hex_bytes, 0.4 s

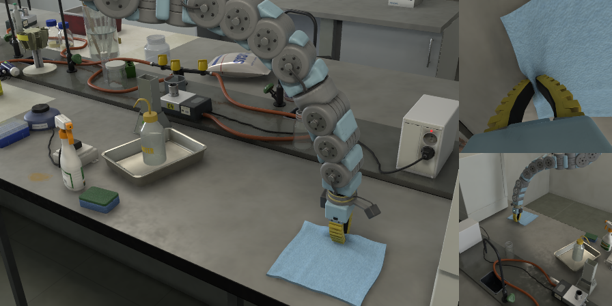R 251 813 1047, 8 99 14, -48 16 -86, 4. Base. Camera 1727, -1 48 88, 100 3 0

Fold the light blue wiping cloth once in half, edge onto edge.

7FF83B794B8C7FD807EEB800800800
